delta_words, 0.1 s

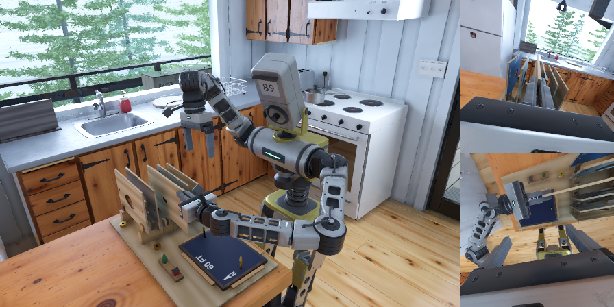R -107 410 923, 6 99 -12, -63 14 77, 110. L -174 555 903, -63 0 77, 77 -1 63, 6. Base. Camera 802, -1 42 91, 100 3 0

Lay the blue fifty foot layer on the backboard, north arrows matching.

R right 0 L right 5 near 7 tipaway 0 close 6 B500500500
